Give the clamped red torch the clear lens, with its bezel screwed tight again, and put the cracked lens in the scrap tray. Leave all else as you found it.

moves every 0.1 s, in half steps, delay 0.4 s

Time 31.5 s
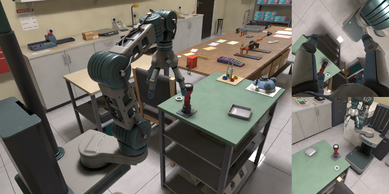C530 R516594436500600500425500567160t500407658i593500658m500593658r407500658e473551383

hold
R500494500
R500480500e500482500
R500464500e500464500
R500454500e500456500
R500456500e501458501
R500464500e500460500
R500478500e499470499
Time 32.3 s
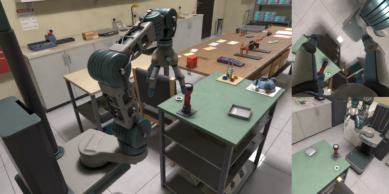C530 R516589436500600500425500567160t500407658i593500658m500593658r407500658e473548383

hold
hold
hold
hold
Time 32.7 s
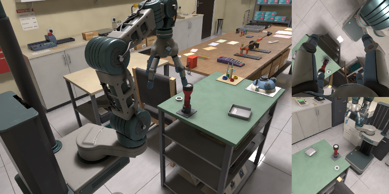C530 R516582436500600500425500567160t500407658i593500658m500593658r407500658e473539383

R500500500
B504500500
B515500500
B530500500
B542500500
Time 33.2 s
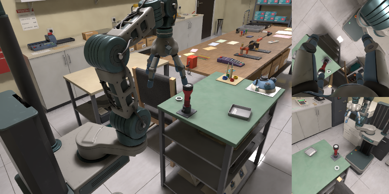C530 R516582436500600500425500567160t500407658i593500658m500593658r407500658e473539383

B551500500
B556500500
B557500500
B554500500
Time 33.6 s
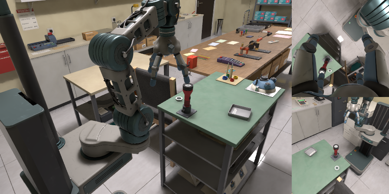C530 R522582442500600500425500567160t500407658i593500658m500593658r407500658e480539392

B546500500
B535500500
B521500500
B508500500
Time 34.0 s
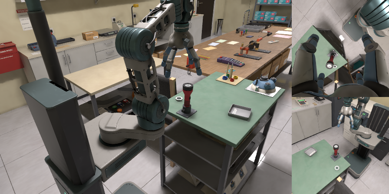C530 R539582461500600500425500567160t500407658i593500658m500593658r407500658e497539410

hold
hold
hold
hold
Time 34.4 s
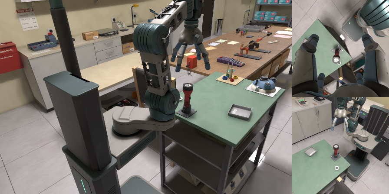C530 R548582471500600500425500567160t500407658i593500658m500593658r407500658e504539418

hold
R503506511500544500500t500508500i492500500m500492500r508500500
R505514526500588500500t500512500i488500500m500488500r512500500
R506518533500606500500t500511500i489500500m500489500r511500500
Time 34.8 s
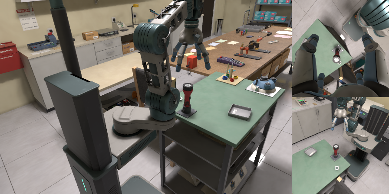C530 R548582471500600500425500567160t500407658i593500658m500593658r407500658e504539418

R506516530500608500500t500511499i490500499m500490499r510500499
R506516527500610500500t500511500i489500500m500489500r511500500
R506516530500608500500t500511500i489500500m500489500r511500500
R506516533500608500500t500512500i488500500m500489500r511500500
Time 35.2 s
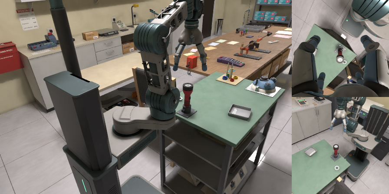C530 R548584474500600500459500591149t500416658i585500658m500584658r416500658e504539422

R506516530500608500500t500511500i489500500m500489500r511500500
R505518528501608499500t500511500i489500500m500489500r511500500
R505518528501608499500t500512500i489500500m500489500r511500500e501500524
R506518527500608500500t500512500i489500500m500489500r511500500
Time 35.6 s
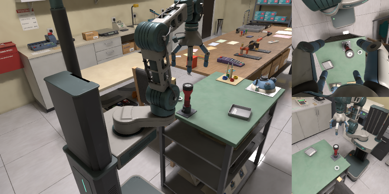C530 R550587481500600500538500592124t500429658i572500658m500572658r428500658e504539428

R508520526500608500500t500510500i489500500m500489500r511500500
R505522526500606500500t500505500i495500500m500490500r510500500e491498534
R504522527500604500500t500503500i495500500m500495500r505500500e479500542
R504524524499604499500t500503499i497500499m500497499r503500499e473502545
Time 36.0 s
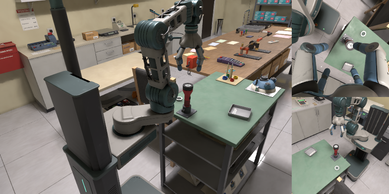C530 R551591487500600500593500536097t500444658i559500658m500560658r440500658e504539434

R505526523501606499500t500509499i487500498m500489498r511500498e476500542
R505526520501608499500t500499500i497500500m500498500r502500500
R504528518500608500500t500497500
R502530517500608500500
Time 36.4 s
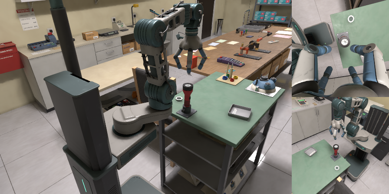C530 R552596492500600500591500458079t500451658i552500658m500550658r450500658e501539443

R502530514501608499500
R501532510500608497500
R503532509499608499500m500501500r499500500
R501534507500608500500
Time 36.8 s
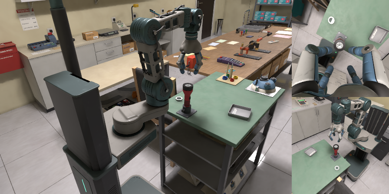C530 R553602497499600500533500406075t500452657i547500657m500546657r454500657e498539452

R500534503500604500500e479500536
R500520500501568499500e481500529
R499506501499526499500
hold
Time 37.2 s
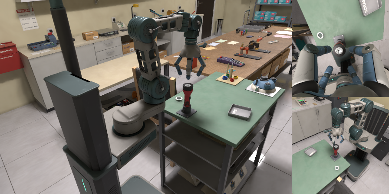C530 R554609499500600500454500411077t500451657i548500658m500548658r452500658e495538458

R501500499500498500500
R500500500
hold
R500502500
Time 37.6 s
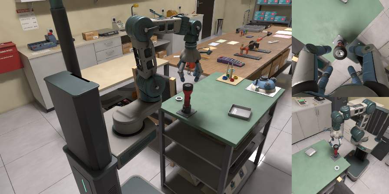C530 R554612499500600500422500437077t500451657i548500658m500548658r452500658e493538462

R499514501
R497530503e493500515
R497544503e495498518
R496552504
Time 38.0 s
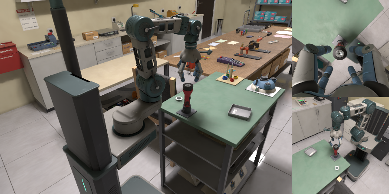C530 R554613499500600500423500437077t500451657i548500658m500548658r452500658e493538462

R497546500
R499536499
R500518500
R500506500
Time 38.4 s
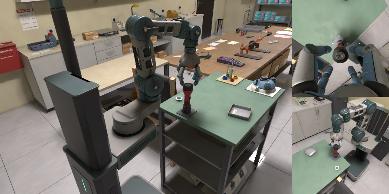C530 R553621500500600500423500436077t500451657i548500658m500548658r452500658e493538465

hold
hold
Rt500504501i495500500m500495500r505500500
Rt500511501i488500500m500488500r512500500
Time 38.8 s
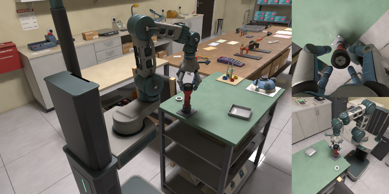C530 R553626500500600500423500436077t500451657i548500658m500548658r452500658e494538466

Rt500512500i488500500m500488500r512500500
Rt500513500i488500500m500487500r513500500
Rt500505498i493500498m500493498r507500498
Rt500509497i485500495m500485495r515500495
Rt500515493i475500489m500476489r524500489
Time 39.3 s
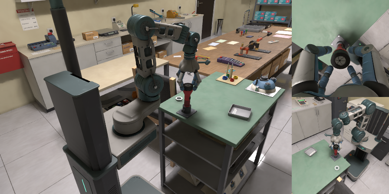C530 R553626500500600500423500436064t500458658i541500658m500541658r459500658e494538466

Rt500518493i472500488m500473488r527500488
R500498500500496500500i473500488
R500498500500460500500t500516494
R500498500500416500500
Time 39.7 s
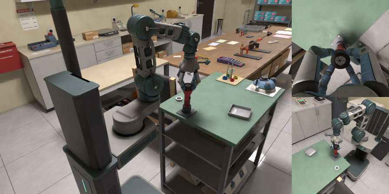C530 R553626500500600500423500437052t500464657i536500658m500536657r464500657e494538466

R500498500500396500500
R500496500501392499500
R500496500501392499500
R500496500500392500500
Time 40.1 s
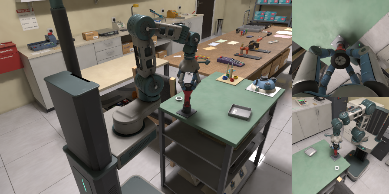C530 R553626500500600500437500423051t500465657i535500657m500535657r465500657e495538465

R501496501500392500500e522500474
R500496500501392501500
R500496500501392501500
R500496500500392500500
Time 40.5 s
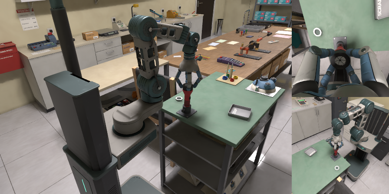C530 R553626500501600500512500401051t500465657i535500657m500535657r465500657e497538460

R500496500500392500500
R500496500500394500500
R500496500500394500500
R500496500500392500500
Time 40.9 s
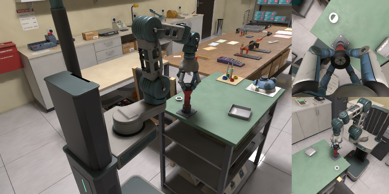C530 R553626500500600500580500440051t500465657i535500657m500535657r465500657e501538455

R500496500499392501500
R500496500499394501500
R500494500501394501500
R500494500501392501500
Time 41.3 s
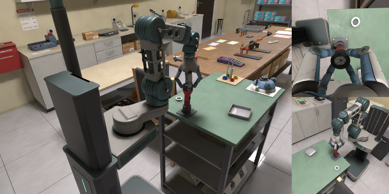C530 R553626500501600500599499515051t500465657i535500657m500535657r465500657e504538451

R500494500500392500500
R500494500499392499500
R500494500500394500500
R500494500500394500500
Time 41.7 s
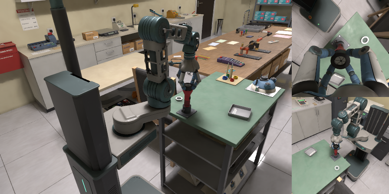C530 R553626500500600500558500582051t500465657i535500657m500535657r465500657e508538448

R500494500500392500500
R500494500500392500500
R500494500500394500500
R500494500500394500500
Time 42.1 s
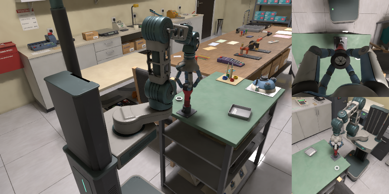C530 R553626500500600500481500598051t500465657i535500657m500535657r465500657e511538446

R500494500500392500500
R500494500500392500500
R500494500501392499500
R500494500501392499500
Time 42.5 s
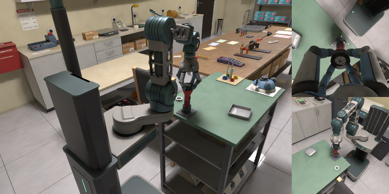C530 R553626500500600500411500546051t500465657i535500657m500535657r465500657e514538444

R500492500500394500500
R500492500500398500500
R500492500501432499500
hold
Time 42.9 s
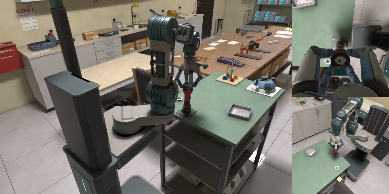C530 R553626500500600500403500477051t500465657i535500657m500535657r465500657e515538443

hold
hold
R500494500500500500500t500509497i485500494m500485494r515500494
Rt500501500i499500500m500499500r501500500
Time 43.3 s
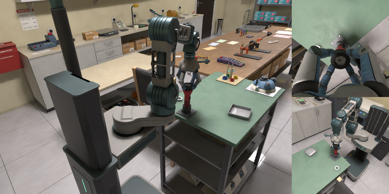C530 R553626500500600500432500426051t500465657i535500657m500535657r465500657e516538442

R500496500t500498500i502500500m500502500r498500500
R500498500500508500500t500496500i504500500m500504500r496500500
R500498500500546500500t500493500i507500500m500507500r493500500
R500500500500584500500m500507500r493500500
R499502499500604500500m500504500r495500500
R499502499500608500500r498500500
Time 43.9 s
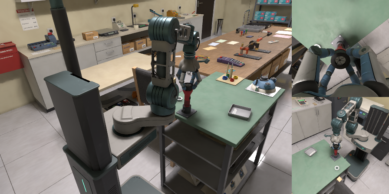C530 R553626500500600500432500427056t500463657i538500658m500538658r463500658e516538442

R500500500500608500500
R500500500499606501500e498500504
R500500500499606501500
R501500499500608500500
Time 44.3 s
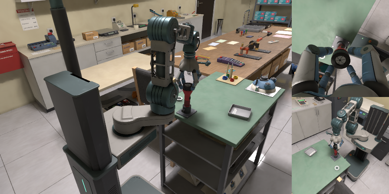C530 R553626500500600501402500480068t500457657i543500658m500544658r456500657e515538443

R500500500500608500500
R499500501500606500500
R500500500500606500500
R500500500500608500500
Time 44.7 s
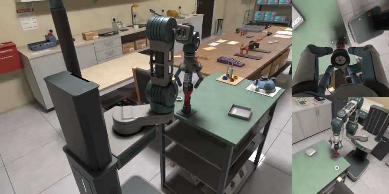C530 R553626500500600500417500556068t500457657i544500658m500544658r456500657e513538444

R500500500500608500500
R500498500500606500500
R500500500500606500500
R500500500500606500500
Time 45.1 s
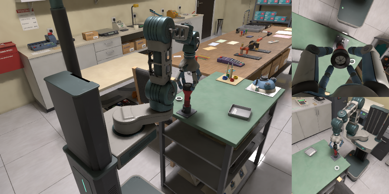C530 R553626500500600500483500599068t500457657i544500658m500544658r456500657e511538446

R500500500500608500500
R500500500500608500500
R500500500500606500500
R500500500500606500500e487502512
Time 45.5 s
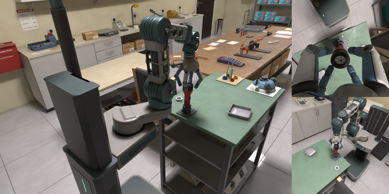C530 R553626500501600500559500581068t500457657i544500658m500544658r456500657e507538449

R500500500500606500500
R500498500500608500500
R500498500500608500500
R500500500501606499500
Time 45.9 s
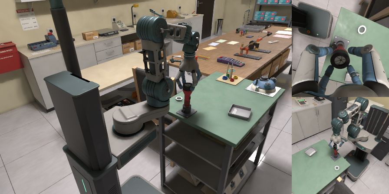C530 R553626500500600500599500513068t500457657i544500658m500544658r456500657e504538452

R500500500501606499500
R500500500500608500500
R500500500500608500500
R500500500500606500500e488498517
